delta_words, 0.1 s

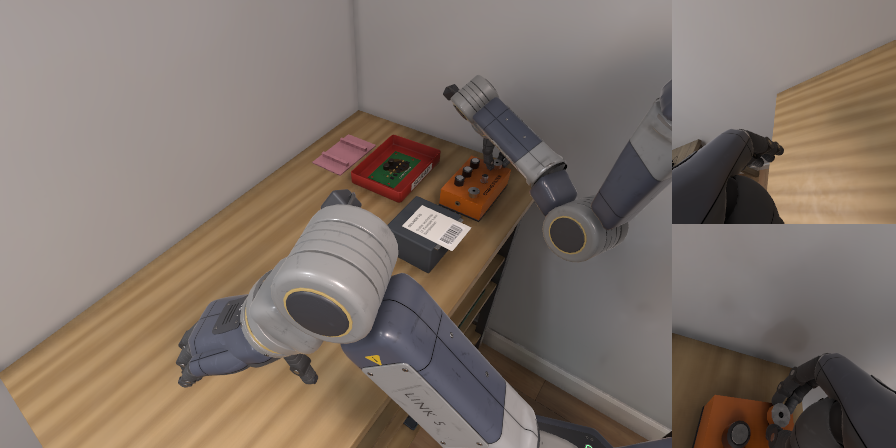R 321 624 784, 0 100 0, 89 -1 45, 17, tips 16 31 124, 24 64 125, 7 63 125, -10 43 56, -22 41 51. L -122 420 212, 0 100 0, 96 0 -27, 96, tips 15 12 123, 21 -106 124, 4 -106 125, -13 -107 122, -28 -104 102. Base. Camera 697, -6 71 70, 100 9 0

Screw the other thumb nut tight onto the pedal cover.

R right 1 up 1 away 1 ccw 3 close 13t499500500i500501500m500501500r500500500l501499501 L right 0 B500500500
